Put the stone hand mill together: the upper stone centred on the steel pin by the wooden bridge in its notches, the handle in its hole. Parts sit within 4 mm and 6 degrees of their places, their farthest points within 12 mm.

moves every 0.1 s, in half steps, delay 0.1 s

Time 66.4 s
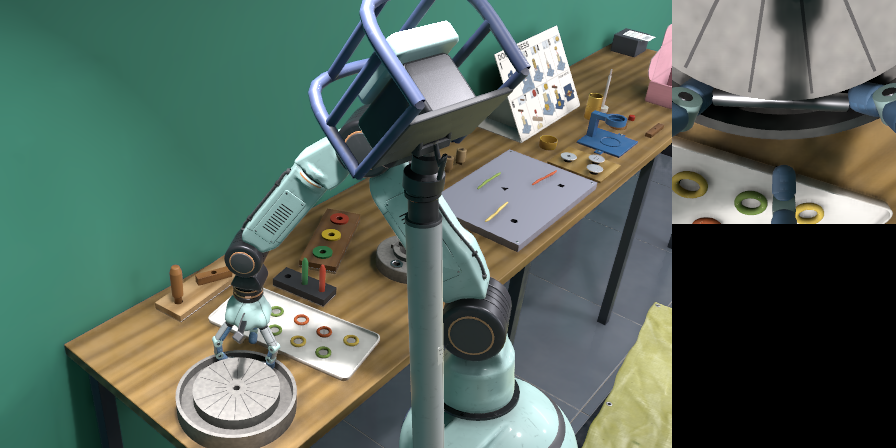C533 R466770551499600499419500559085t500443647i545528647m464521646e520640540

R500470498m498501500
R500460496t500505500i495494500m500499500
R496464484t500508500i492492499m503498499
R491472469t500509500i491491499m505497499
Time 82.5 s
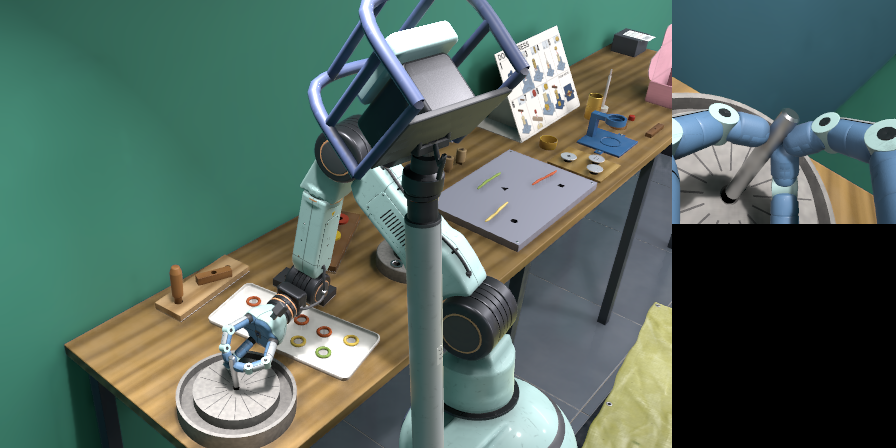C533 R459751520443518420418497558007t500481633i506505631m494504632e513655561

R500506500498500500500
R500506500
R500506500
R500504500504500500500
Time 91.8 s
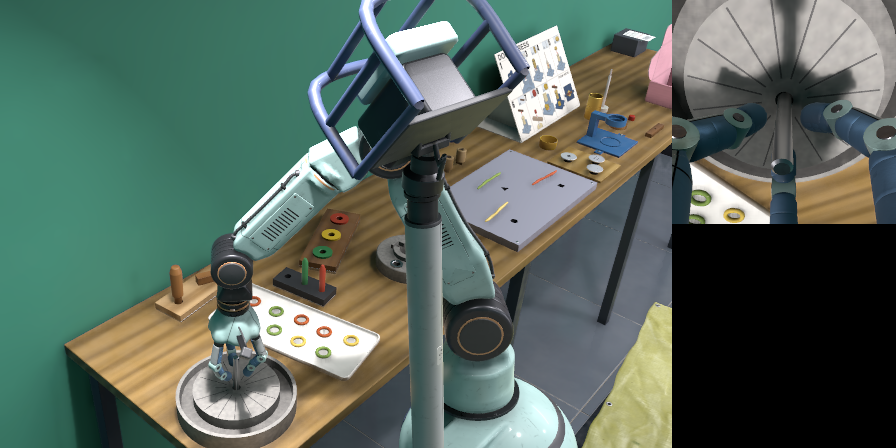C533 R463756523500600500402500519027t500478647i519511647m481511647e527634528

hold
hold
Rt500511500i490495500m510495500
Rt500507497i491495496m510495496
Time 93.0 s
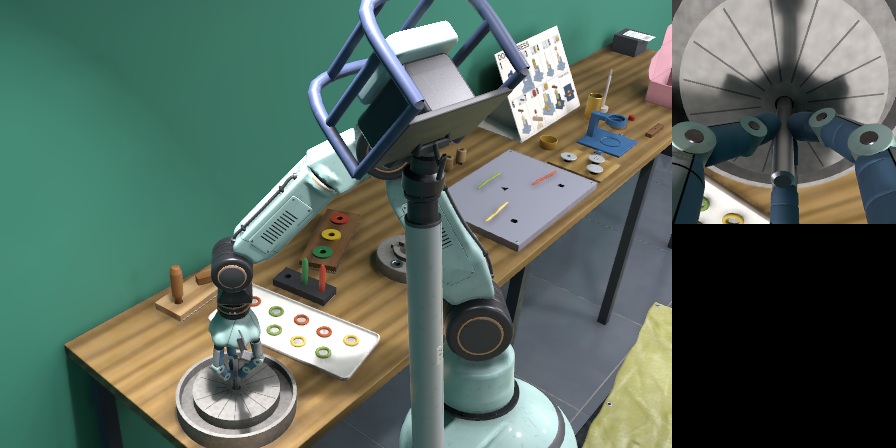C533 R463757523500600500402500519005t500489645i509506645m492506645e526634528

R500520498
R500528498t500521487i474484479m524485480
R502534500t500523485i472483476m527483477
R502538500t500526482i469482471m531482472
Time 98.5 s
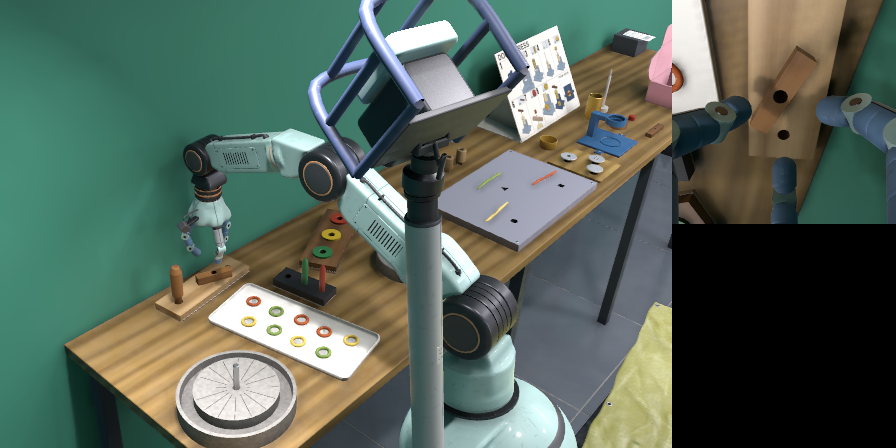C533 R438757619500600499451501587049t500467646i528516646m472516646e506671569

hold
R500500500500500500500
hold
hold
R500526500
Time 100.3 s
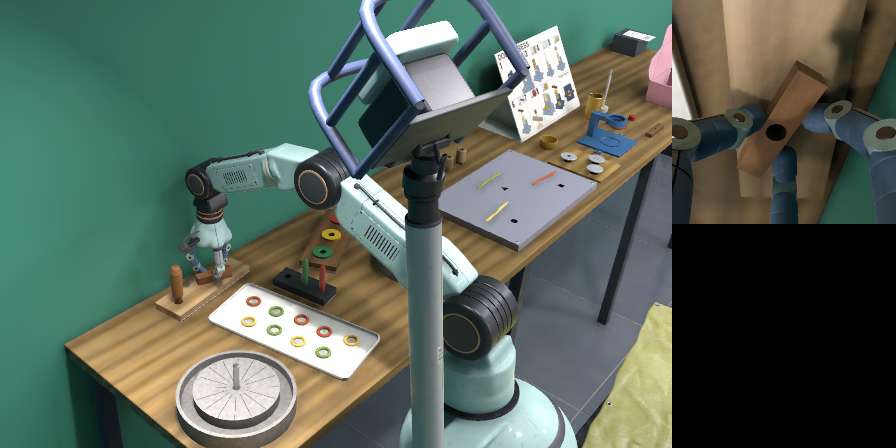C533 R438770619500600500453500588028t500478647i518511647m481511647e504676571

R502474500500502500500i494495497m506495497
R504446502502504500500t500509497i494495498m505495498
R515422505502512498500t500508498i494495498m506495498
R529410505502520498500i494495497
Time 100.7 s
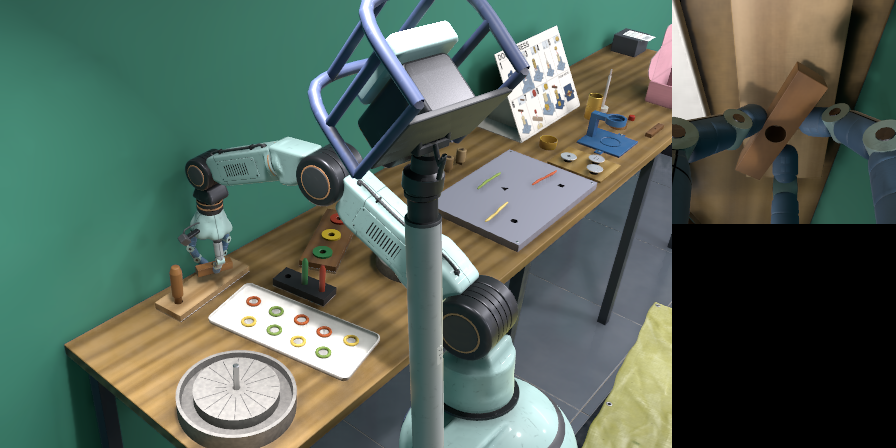C533 R439762619500600500455500589023t500479646i516511645m484510645e505673570

R553416511502522498500
R574430515502524496500
R588452520504524496500
R597472523504522498500
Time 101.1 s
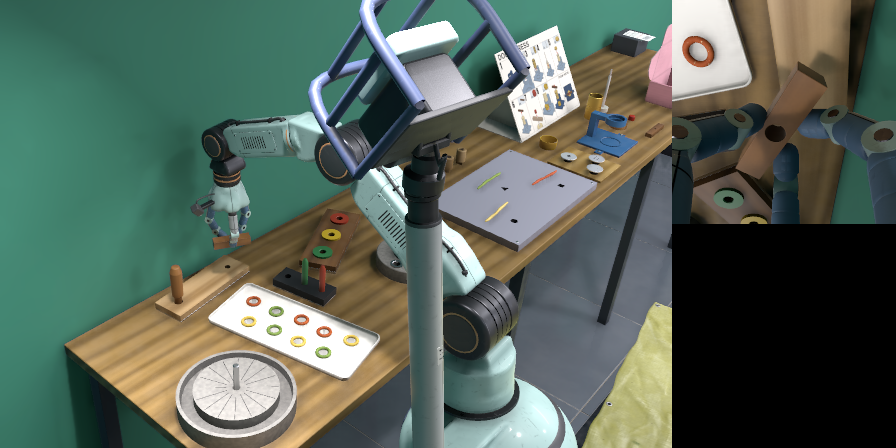C533 R452746622502600502471499596022t500479647i514510645m485510645e513660568

R603488522504522498500t500508496i497495498
R603496522504524496500
R603498524504524496500i495495497
R605500524502522498500
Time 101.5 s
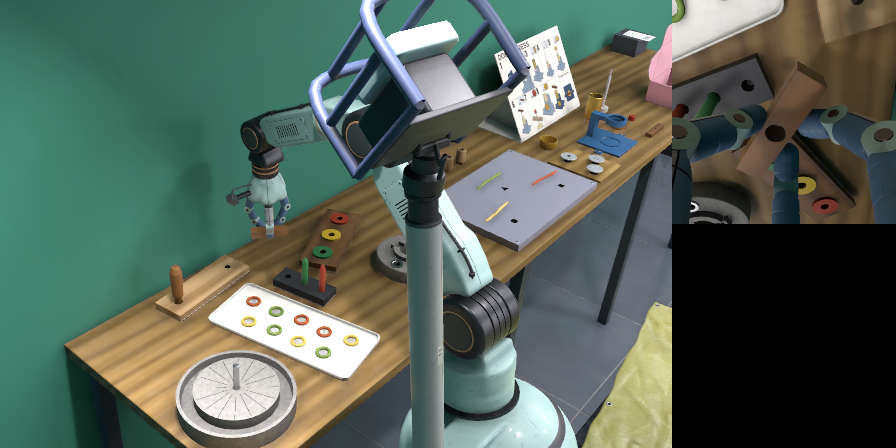C533 R474743627505600505488496599022t500479646i514510645m486510645e525649566

R607500524504522498500
R605500522504524498500
R601500522504524498500
R601500524504522496500
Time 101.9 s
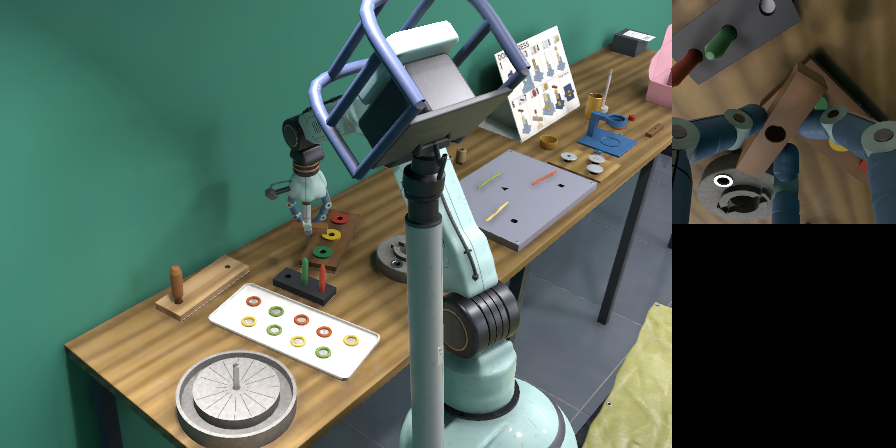C533 R497743632506600506506494600021t500479646i514510645m486510645e536642565

R603500524504522496500
R603498522506522497500
R607498522506522497500
R603500522506522497500
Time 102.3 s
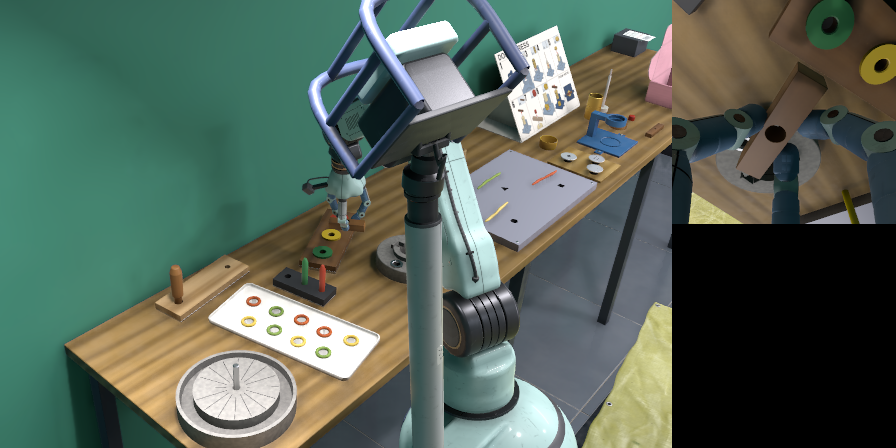C533 R520743638509599508522490597021t500479646i514510645m486510645e544638564

R603504524506524497500
R603508524506524497500
R599518523504522498500
R596530521506522497500
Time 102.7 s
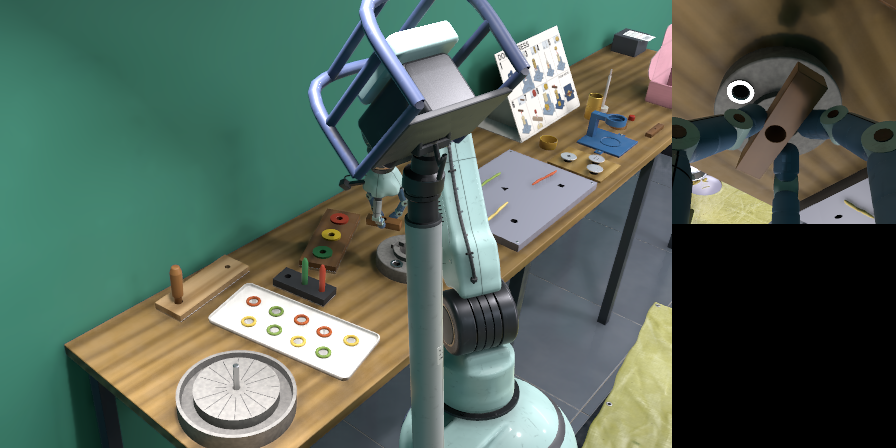C533 R542744643511599510539486591021t500479646i514510645m486510645e551636564

R580552518506522499500
R557564513506522499500
R531562507506520497500
R512550503506516497500
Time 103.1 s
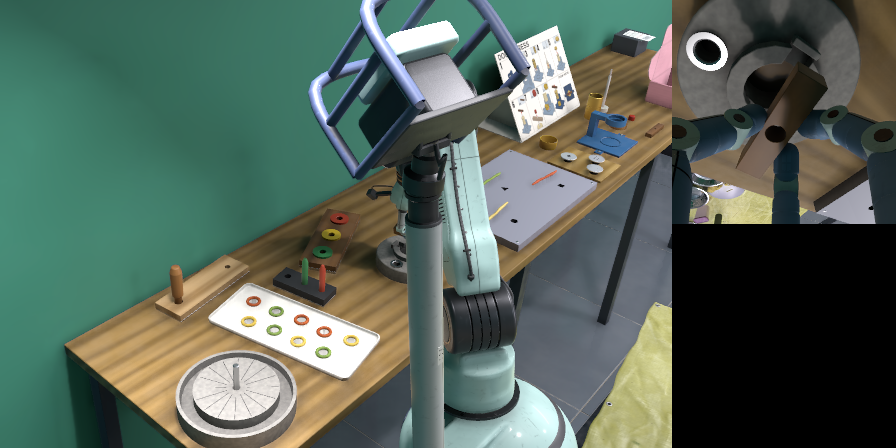C533 R558756646514598512553483583021t500479646i514510645m486510645e555639570

R502528500504510500500
hold
hold
hold
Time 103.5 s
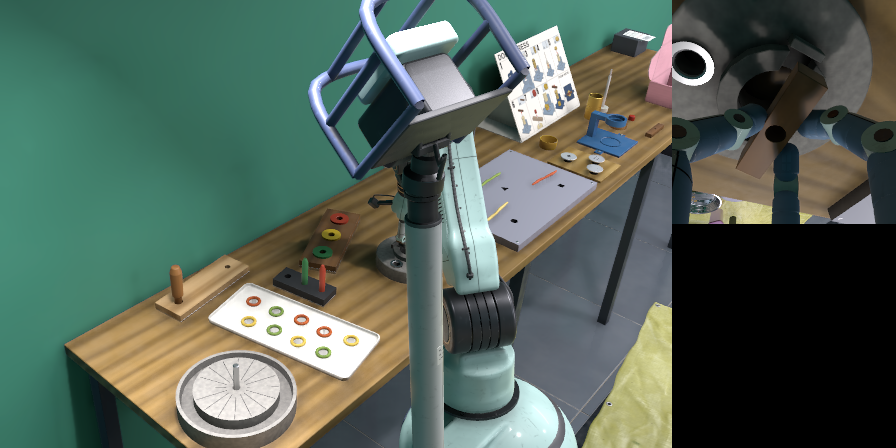C533 R558761647515598513558481579021t500479646i514510645m486510645e555641574

R498506500498500498500
R498512500496500498500
R498512500496500498500
R498508500
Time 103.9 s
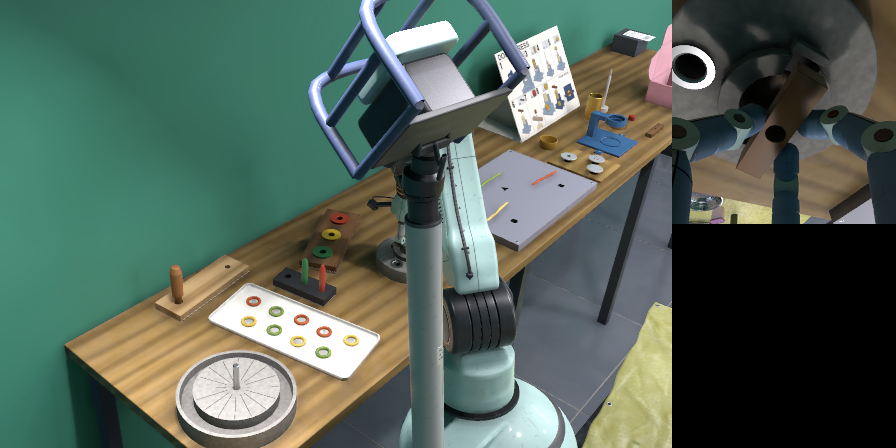C533 R558762646516598511558482579021t500479646i514510645m486510645e555642575

R498506500500498500500
R496504500
R496502502500496502500
R496500502
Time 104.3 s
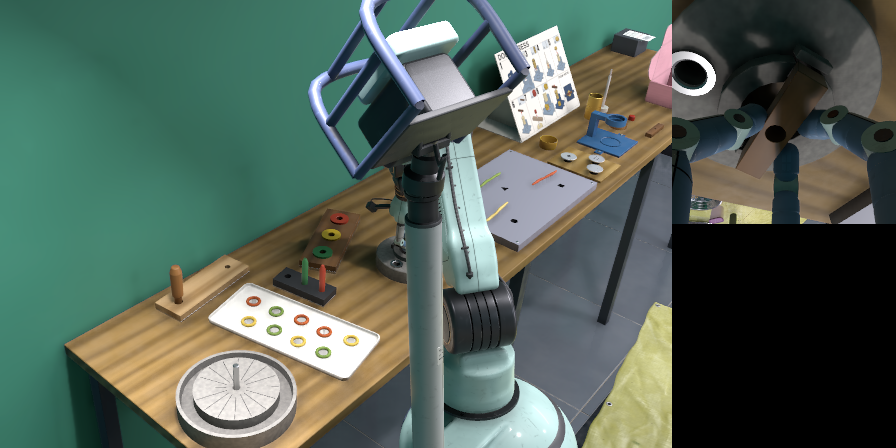C533 R557764646515598511557482580021t500479646i514510645m486510645e554643576

R498502500502498502500
R498502498502500504500i497495498
R500502496502504504500
R499502494502506504500
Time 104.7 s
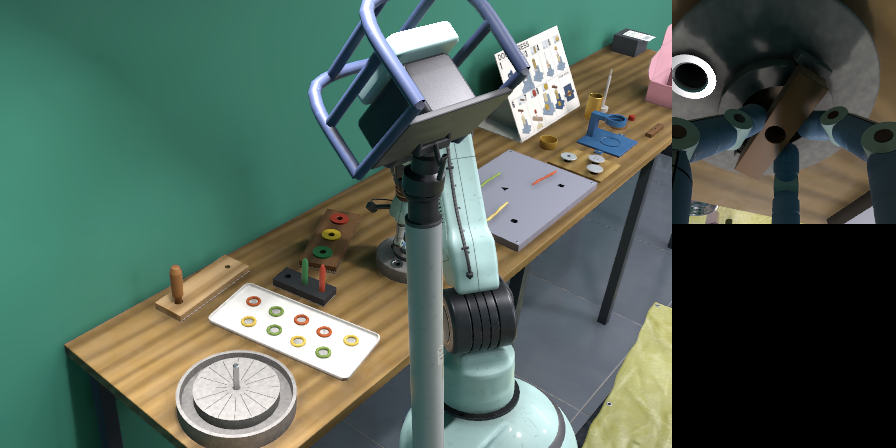C533 R557764646513598512557482580021t500479646i513511644m486510645e554643576

R499504494500506502500
R499506494500504502500
R500508496498500504500
R500510500493500507500
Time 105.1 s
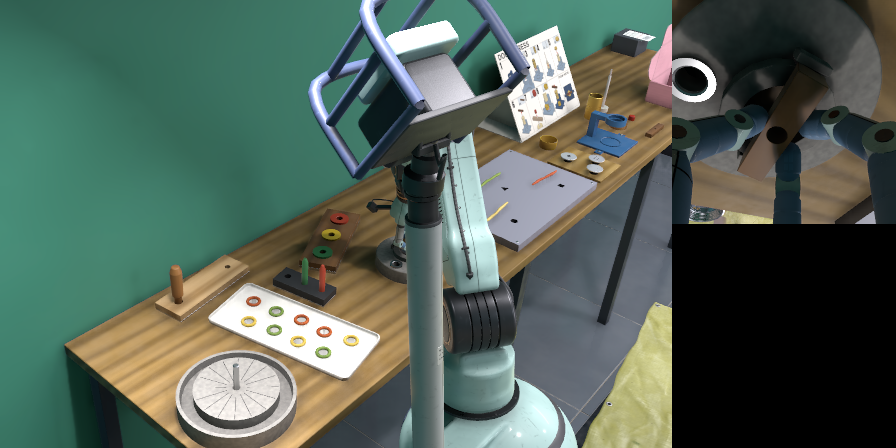C533 R557764646512598513560483578021t500480646i514511645m487511645e555642575

R504510504485498510500
R505512506481498512500t500506498i496494498
R505512508479498514500
R505512508481498514500
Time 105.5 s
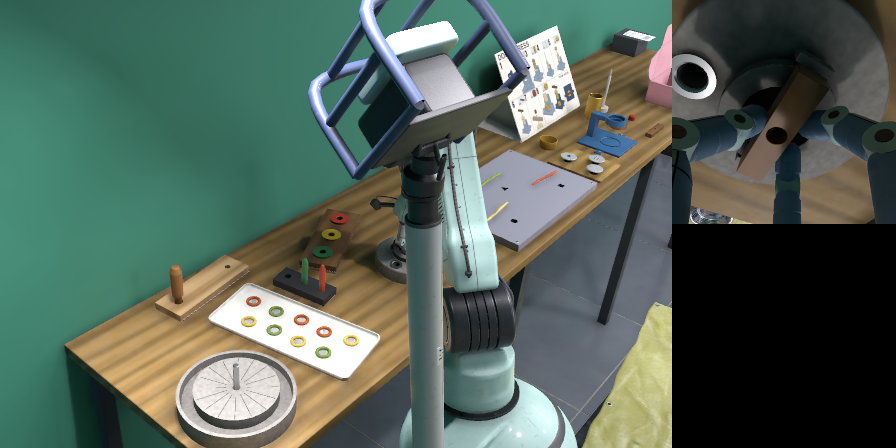C533 R557765646504600502560496580021t500480646i513511644m487511645e557645579

hold
R502508502
hold
hold
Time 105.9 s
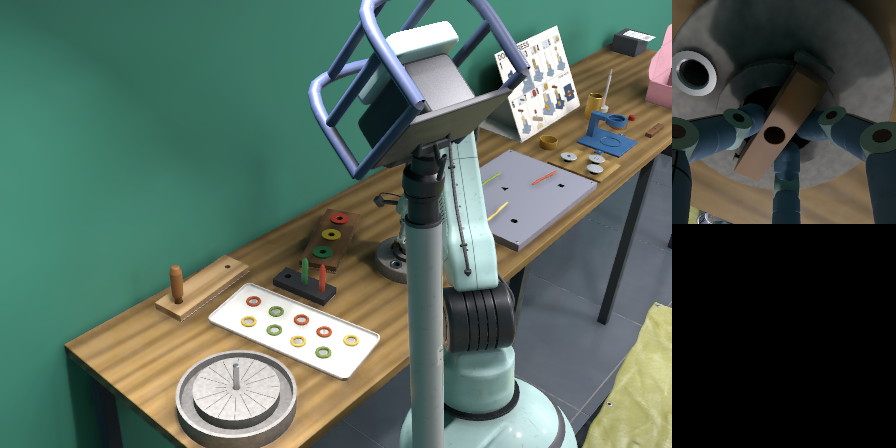C533 R558766647499600496559504581020t500479646i513510644m487510644e559648582

R502512502494500505500t500513495i491492495m509493495
R502518502489500507500t500520490i483488489m517488489
R502522502492500505500t500522489i483487488m517487488
R502522500i484486488m515486488
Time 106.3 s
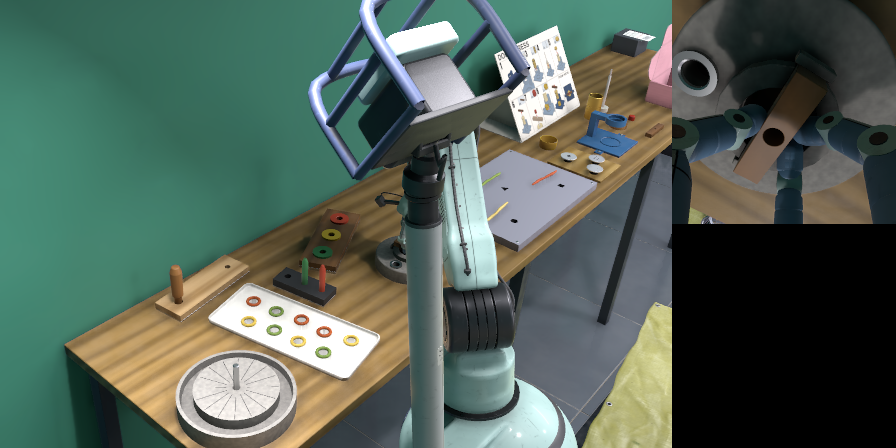C533 R558767647496600491559509580014t500479646i507510642m493510642e559649584

R502518500i487486489m513486489
R500516500498500500500
R500516500
hold
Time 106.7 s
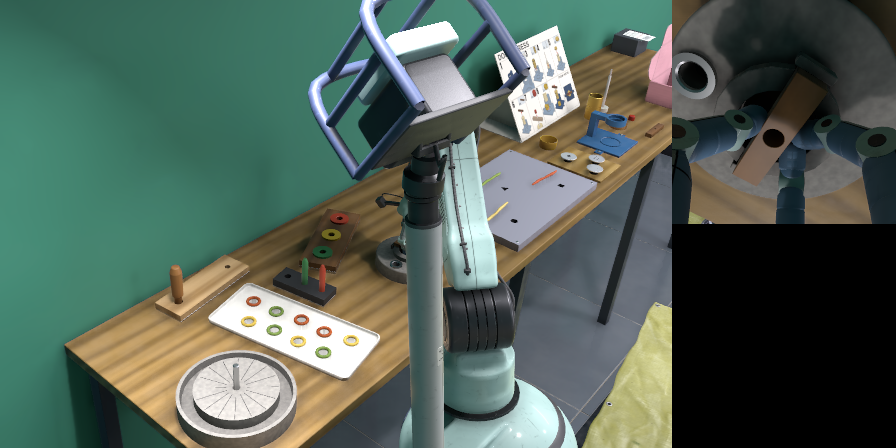C533 R558768647495600492559510580013t500480646i506510642m494510641e560650585

R500516500498500500500t500524488i484484487m515485487
R500518500498500504500t500526487i482483485m517484486
R502520500497500506500t500526486i482483484m517483485
R500522500
R500524500
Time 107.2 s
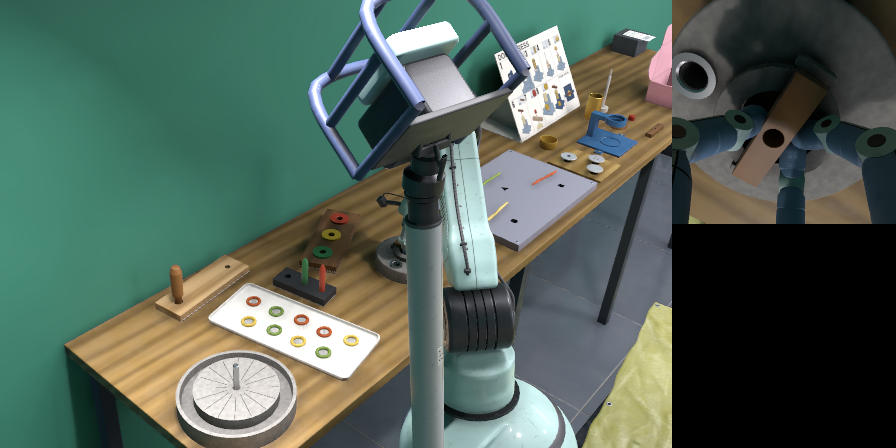C533 R558768647493599492559511580013t500480646i506510642m495510641e561650585

hold
hold
R500512500t500514494i491491493m509491493
R500502500t500499500i501500500m501500500
R500496500t500498500i502501500m498501500
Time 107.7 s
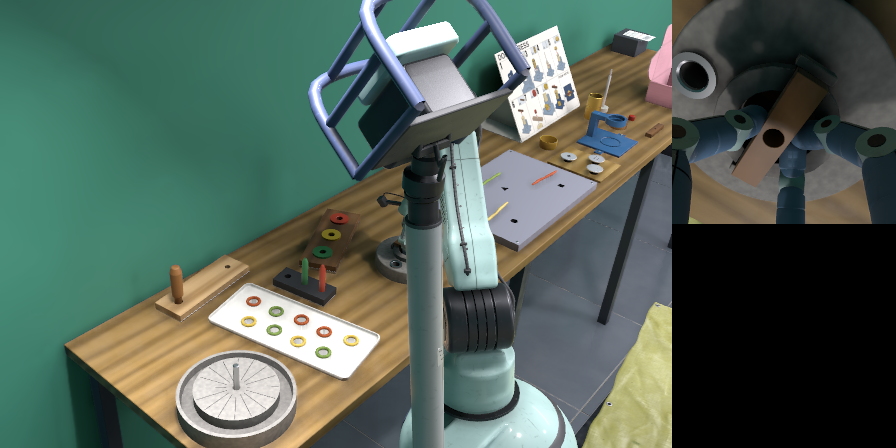C533 R558768647492599492559511580013t500480646i506510642m495510641e561650585

R500492500t500496500i504502500m496502500
R500482500t500490500i512505502m487505502
R500474500t500475500i527512504m474511504
R502480500t500468500i536516504m464515504
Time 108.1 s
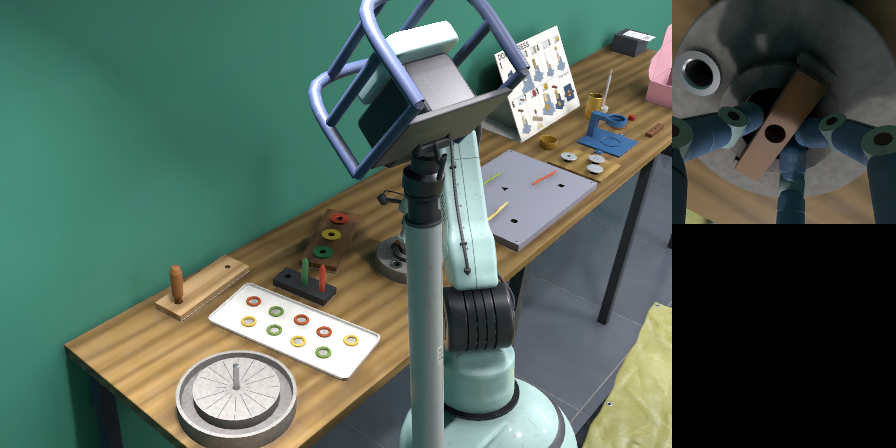C533 R558766647492599490559512580023t500474646i510513642m490512642e561649585

Rt500463501i540519503m460519503
Rt500463500i539519501m460520501
Rt500476501i529515500m471515500
Rt500488500m483509499
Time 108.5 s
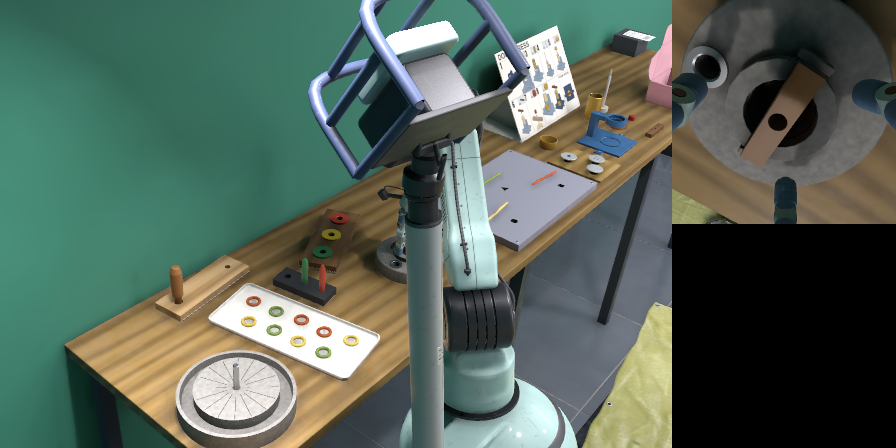C533 R558763647492599490559512580113t500432648i554533648m446532648e561648584

Rt500493498i509505497m491505497
Rt500487493i512506493m487507493
Rt500478486i519510487m480511487
Rt500476482i521512484m478512484
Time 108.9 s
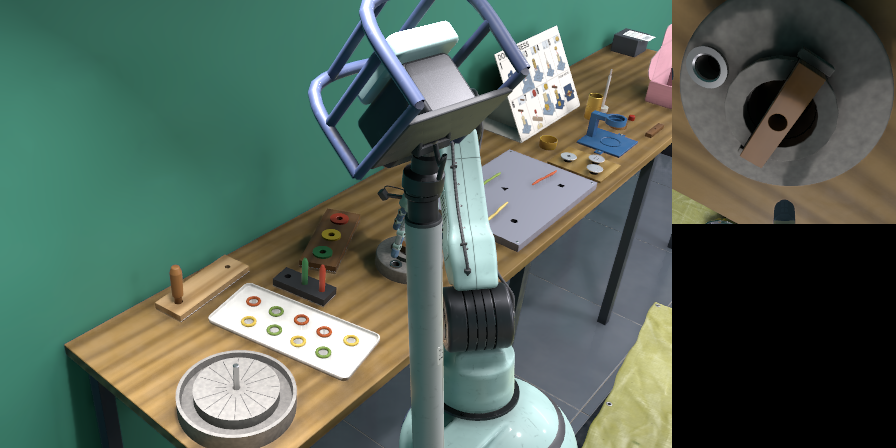C533 R558763647492599490559512580142t500415645i574543645m427543645e561648584

Rt500483486i516509487m484509487
hold
Ri504502496
hold
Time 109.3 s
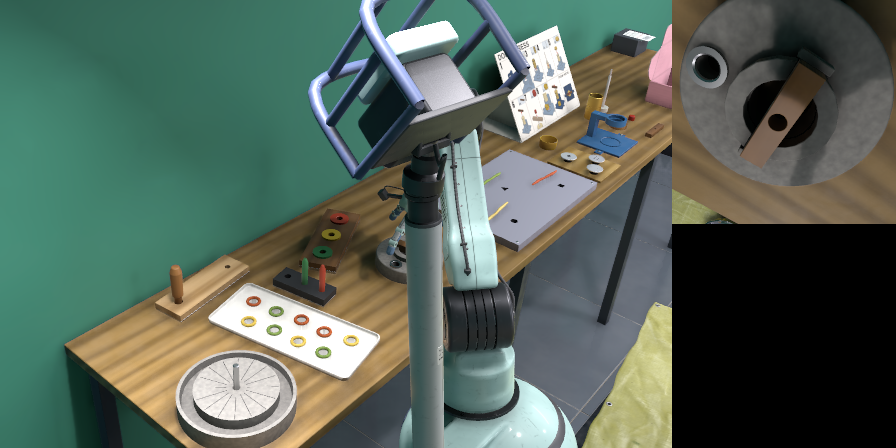C533 R558763647492599490559512580142t500392628i594554630m406554630e561648584

Rt500503503i497498502m503498502
R496512496508500495500t500504503i495497505m505497505
R493526491515500489500t500502501i498499502m502499501
R493536491515500489500t500507504i490494507m510495507
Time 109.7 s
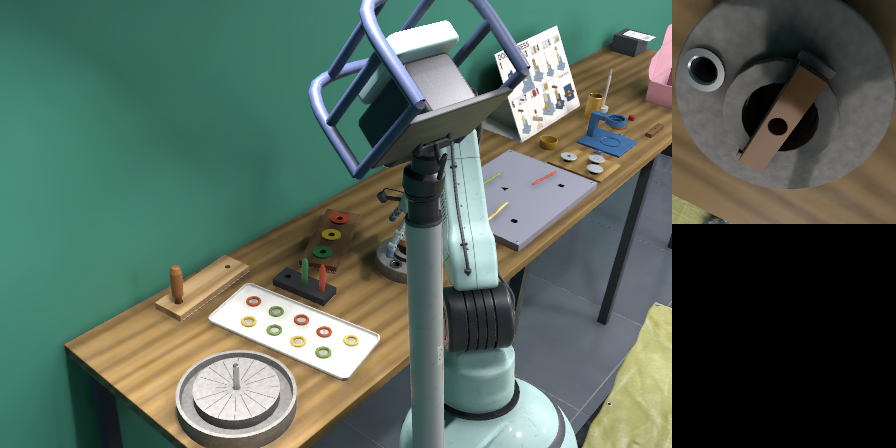C533 R558765646495600494559508580142t500394630i592553632m408553632e560648583

R495544494509500493500t500501500i500500499m500500499
R500542500
R500532502502500498500
R500520500
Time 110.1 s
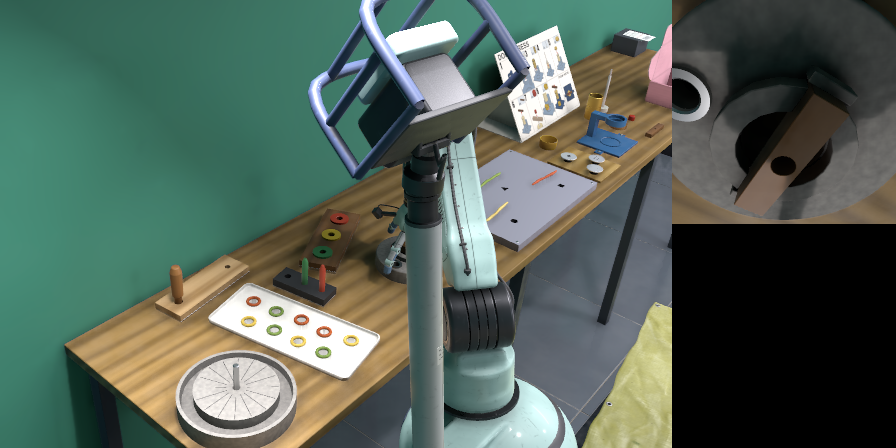C533 R557774646500600500559501581142t500396630i590552632m410552632e558649584

Rt500499500
hold
hold
Rt500505504i495497503m505497503
hold
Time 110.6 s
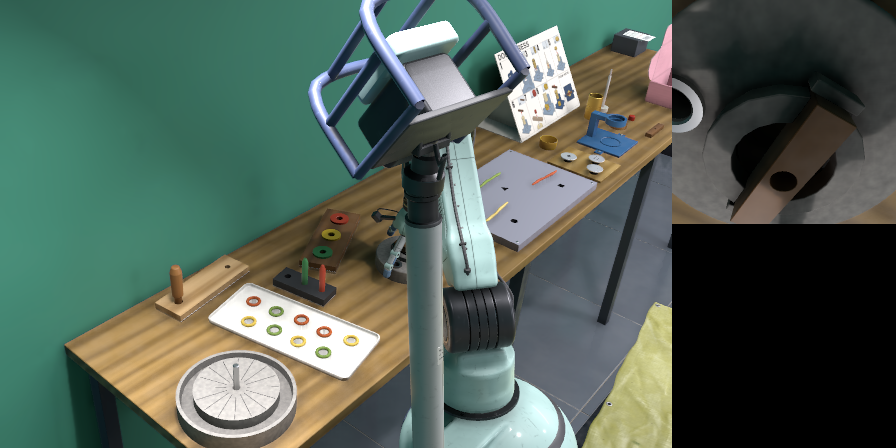C533 R557775646500600500559500581142t500395630i591552632m409552632e558650585

Rt500505504i495497503m505497503
Rt500504504i495497504m505497504
Rt500504503
Rt500504503m503498503
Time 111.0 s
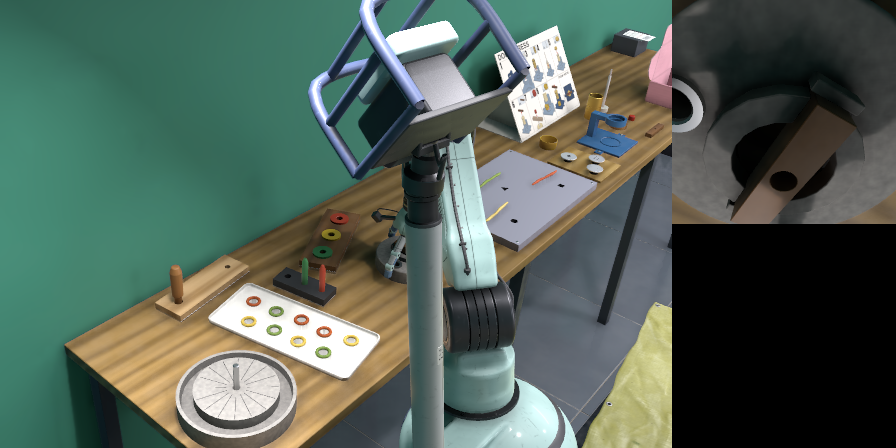C533 R557775646500600500559500581142t500401635i584549636m416549636e558650585

Rt500505504i497498503m503498503
Ri497498503m503498503
Rt500504503i497498503m504498503
Rt500505503i496498503m504498503
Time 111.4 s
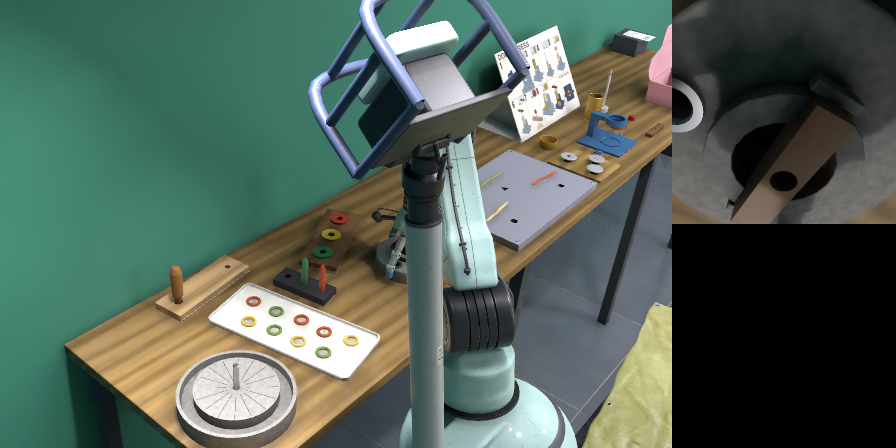C533 R557775646500600500559500581142t500406640i581547640m419547640e558650585

Rt500504501i495498502m504498502
Rt500516506i478488509m521488509
Rt500528509i461477511m539477511
Rt500534509i453472509m547473509
R500490500t500534509
R498464500
R496430496
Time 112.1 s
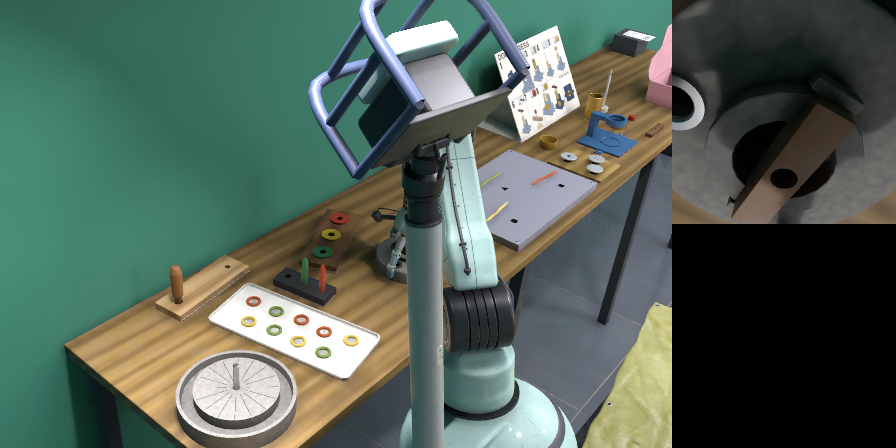C533 R557775645500600500559500581142t500410641i577545641m424544642e558650585

R491398491i454473508m545474507
R484376477
R472380461
R458400444
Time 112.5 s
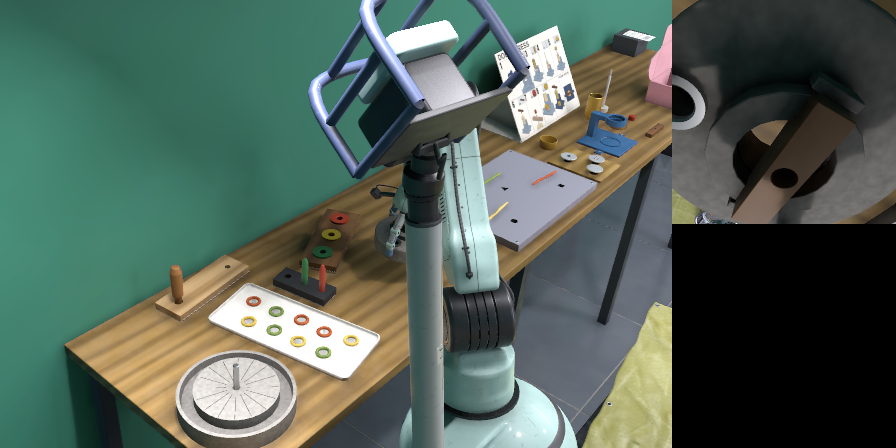C533 R555754642500600500559500581142t500411641i577545641m424544642e558641574

R445428429
R438452422
R433472414
R431484412
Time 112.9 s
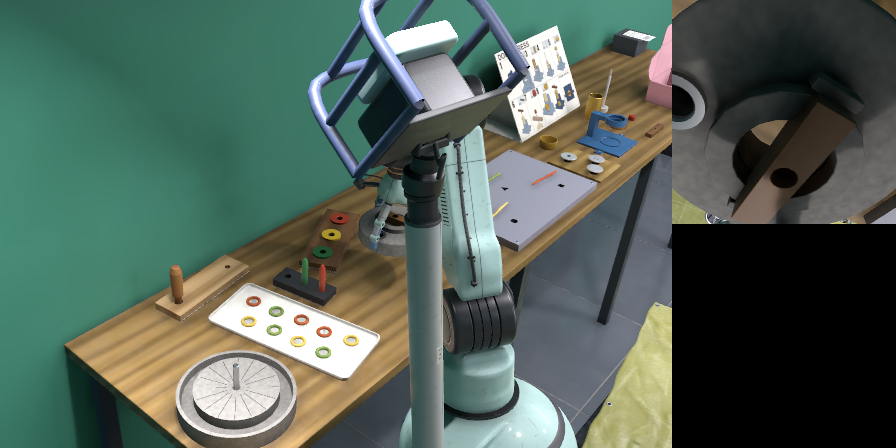C533 R543742627501600501559499581142t500410641i577545641m424544642e556632557

R431490412
R429492410
R431492412500500502500
R431492410
